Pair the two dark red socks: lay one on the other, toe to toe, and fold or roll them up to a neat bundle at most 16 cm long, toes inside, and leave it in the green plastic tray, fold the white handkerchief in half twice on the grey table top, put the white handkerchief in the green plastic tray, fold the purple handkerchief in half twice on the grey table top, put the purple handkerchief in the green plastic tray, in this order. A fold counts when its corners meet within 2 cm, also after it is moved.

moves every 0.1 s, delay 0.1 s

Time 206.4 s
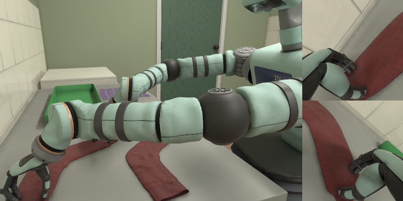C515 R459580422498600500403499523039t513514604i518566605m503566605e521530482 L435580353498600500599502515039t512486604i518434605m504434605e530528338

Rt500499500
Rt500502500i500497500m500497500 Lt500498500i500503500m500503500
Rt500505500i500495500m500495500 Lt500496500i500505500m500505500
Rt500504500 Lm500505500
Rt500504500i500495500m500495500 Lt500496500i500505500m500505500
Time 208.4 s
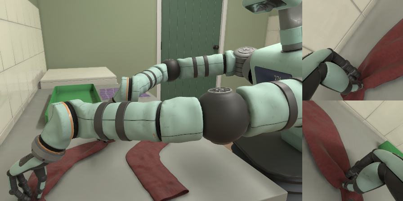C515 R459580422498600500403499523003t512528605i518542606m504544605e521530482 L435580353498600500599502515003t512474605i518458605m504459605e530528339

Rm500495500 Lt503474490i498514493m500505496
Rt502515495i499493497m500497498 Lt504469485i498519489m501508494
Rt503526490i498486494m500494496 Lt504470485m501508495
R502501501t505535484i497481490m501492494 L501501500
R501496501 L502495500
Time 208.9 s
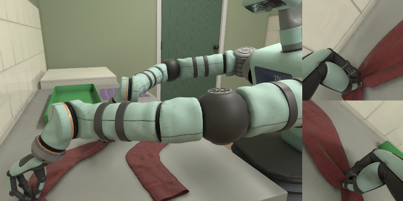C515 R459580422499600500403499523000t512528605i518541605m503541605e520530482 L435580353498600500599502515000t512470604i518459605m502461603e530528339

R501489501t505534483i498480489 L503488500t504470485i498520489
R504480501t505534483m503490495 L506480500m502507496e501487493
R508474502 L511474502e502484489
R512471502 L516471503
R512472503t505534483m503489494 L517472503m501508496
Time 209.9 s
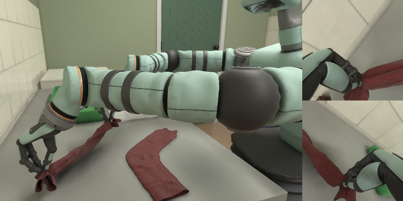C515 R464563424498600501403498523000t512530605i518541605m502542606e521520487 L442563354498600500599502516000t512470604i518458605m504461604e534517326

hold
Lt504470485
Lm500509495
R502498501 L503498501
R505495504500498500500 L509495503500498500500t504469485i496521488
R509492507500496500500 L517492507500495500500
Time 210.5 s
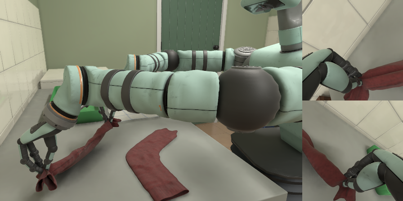C515 R464563424498600501403498522000t512530605i518541605m502542606e521520487 L442563355498600500599502516000t513470604i518459605m504461604e534517326

R515488512499493500500 L528487513500492500500m501509495
R520484517500490500500 L538483517500489500500
R524482520500488500500e510491531 L545482519500488500500i496522488e508479491
R526483519500488500500 L548484520500488499500
R529489516500490500500 L548490517500490499500
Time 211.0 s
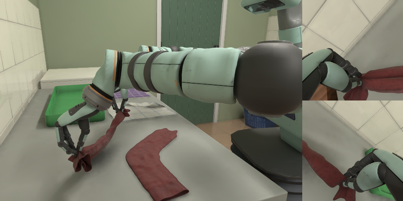C515 R474556432497600500400497505000t513530605i518541605m502542606e524517500 L461556363497600500594503533000t513469604i519458605m503461604e539509319

R531498512500493499500 L546498513500493499500t504469484m502509495
R533506507 L544506508
R534512504 L541512504
R531515501 L536515502
R526515500 L529516501
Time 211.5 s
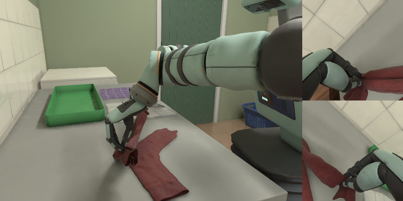C515 R491558437497600500400497497000t513530605i518541605m502542606e530515511 L484558368497600499591503541000t512469604i518458605m503462604e544503314

R523517500 L525517500
R522519500 L523519500
R522519499 L522519500
R522519498 L521519499
R522519498 L521519499500499499500
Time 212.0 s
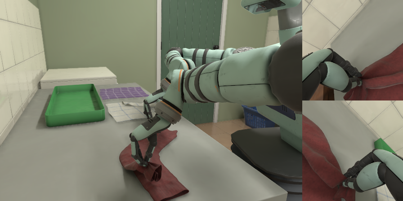C515 R503569436498600500400498497000t513530605i518541605m502542606e530519512 L497569368498600500591502541000t512469604i518458605m503462604e546506310

R521519499 L521519499
R519516499 L519517499
R515512499i497479489 L515512500t504470485
R509506500t503525489i498487493m501494495 L509506500t503478490i498514493m501503497
Rt501508497i499502499m501506499 L504500500t501494497i499499499m500492500
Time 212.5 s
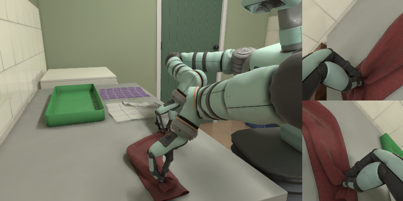C515 R512578436498600500400498497000t512530605i518541605m502542606e529525511 L506578367498600500591502542000t512469604i518458605m503462604e546510309

R501498500t500495499i500513500m501513499 Lt501506500i500488501m500485501
Rt501492500i501515501m501512500 Lt501509500i500488499m501488500
Rt501489500i500513499m501510500 Lt501511501i500487499m501488501
Rt500494501i500505500m500504501 Lt500506501i500494500m501494501
Rt500498500 Lt500502500i500498500m500497500
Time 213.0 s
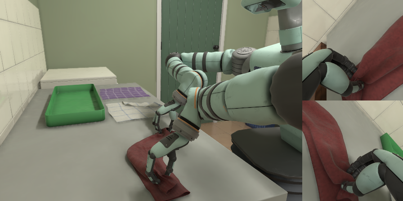C515 R513578436498600500400498497021t513523604i518557605m503556605e529525511 L506578367499600499591502542019t513477604i518444605m504445605e546510309

Rt500501500i500499500
L500499500t500499500i500501500
R501499499i500499500 L500499499
Lt500497500i500501500
Lt500493499i500504499m500502500
Lt501491498i500505499m500503500
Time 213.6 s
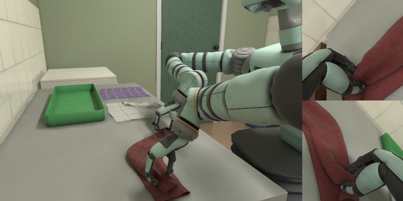C515 R513578436498600500400498497020t513523604i518556605m503556606e529525510 L506578367499600499591501542020t513477604i518444605m504444605e546510308

Lt500494498
R500494500t500494500i500506500m500505500 L500494500t500498499i500501500m500501500
R498486499t500490500i500510500m500510500 L497486499t499507501i500494501m500495500
R495478498500498500500 L495477496500501500500t499515502i500488501m500490501
R493472497500495500500 L494469492500503500500t500516502i500487501m500489501
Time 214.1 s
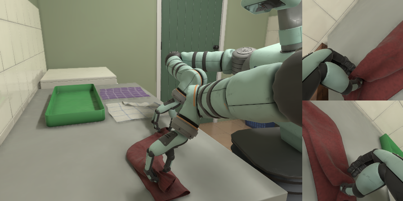C515 R512576435498600500400498497030t513519605i518561605m503561606e529523510 L505576367499600499591502542012t513471603i518447605m504446605e547509308

R494474497500489500500 L495467486500507500500m500492500
R497483498500482501500 L499472480500512500500t500506500i500496500
R499491500500478501500 L502477476500515500500
R500494500500476500500 L503479474500515500500
R501495500500475500500 L503480474500515500500
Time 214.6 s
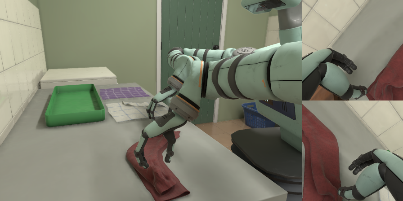C515 R509565434498600499404498472040t513513604i518566605m503566606e533520516 L503561358499600500597501526039t513486604i518435606m503434605e560503298

R501495500500475500500 L503480474500516499500
R500495500500477500500 L503480475500515499500
R500495500500479500500 L503482477499514500500
R501497500500482500500 L503485482499511500500
R501497500500487500500 L502489487500508500500
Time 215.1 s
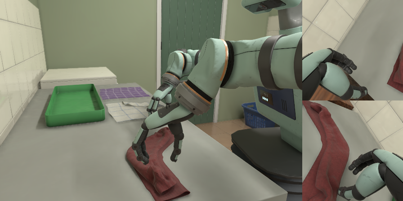C515 R509563434499600499426498433040t513513604i518566605m503566606e538522524 L505551344499600500600501498040t513487604i518435605m503434605e579500288

R501498500500493500500 L501493492500505500500
L501496497
R501498501500499500500
R501498501
hold
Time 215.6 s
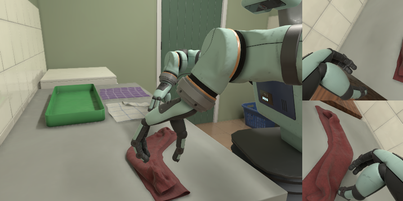C515 R509563434499600499435498424040t513513604i518566605m503566606e540522525 L505548340499600500599501490040t513487604i518435605m503434605e584499287

hold
R504504502500498500500
R507511503500496500500
R509517504500494500500
R510520505500493500500
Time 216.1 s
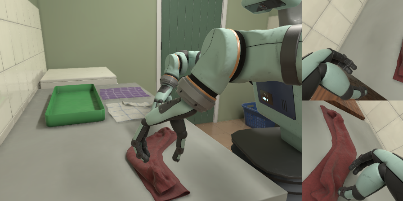C515 R510566435499600499438498421040t513513604i518566605m503566606e540523526 L505548340499600500599501490040t513487604i518435605m503434605e584499287

R509519504500495500500
R506517503500497500500
R504516502500498500500
R503515501500498500500
R502514500
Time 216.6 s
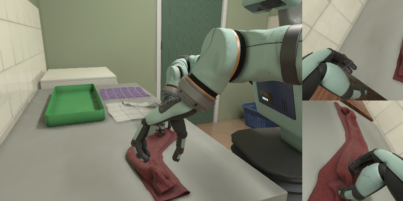C515 R514577436499600499445498417040t513513604i518566605m503566606e543530528 L505548340499600500599501490040t513487604i518435605m503434605e584499287

R501512500
R501506500
hold
hold
Rm501500500
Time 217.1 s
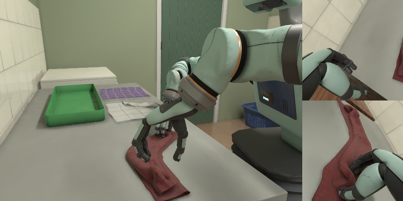C515 R514580436498600498445498416040t512513604i517565605m503565605e544532528 L505548340499600500599501490040t513487604i518435605m503434605e584499287

Rt500505500i500496500m500495500
hold
Ri500496500
Rt501505500i500496500m500496500
Ri500496500m500496500
Ri500496500m500496500
Rt501504500i500496500m500496500
Rt501505500i500496500m500496500
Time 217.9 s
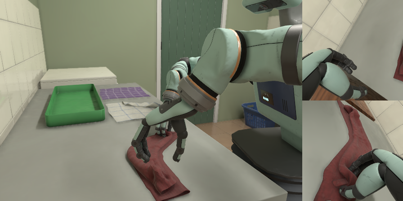C515 R514580436499600499445498416030t512516604i517559605m503559605e544532528 L505548340499600500599501490040t513487604i518435605m503434605e584499287

Ri500496500
Rt501505500i500496500m500496500
Rt501505500i500496500m500496501
Rt501505500i500496500
Rt501505500i500496500m500496500
Rt500506500i500496500m500495500
Rt500506500i500496500
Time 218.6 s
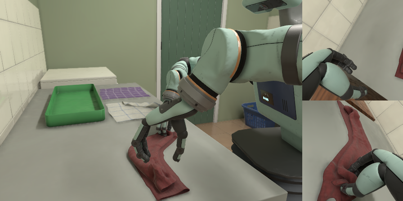C515 R514580436499600499445498416019t512521605i517552605m503552605e544532528 L505548340499600500599501490040t513487604i518435605m503434605e584499287

Rt500501499i501496500m500496500
Ri501496500m501495500
Ri500495500
Rt500501500i500496500m500495500
Rt500501500i500496500m500501500
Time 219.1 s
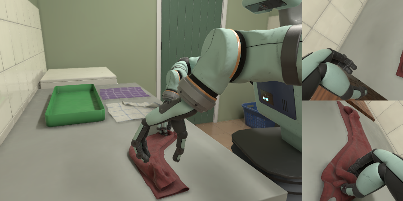C515 R514580436499600498445498416013t512521604i518546605m504546605e544532528 L505548340499600500599501490040t513487604i518435605m503434605e584499287

Rt501509498i500496498m500498499
Rt502521494i499489495m500494497
Rt504530489i498483491m501491496
Rt503528488i498484491m501492496
R501500502i498483491m501492496
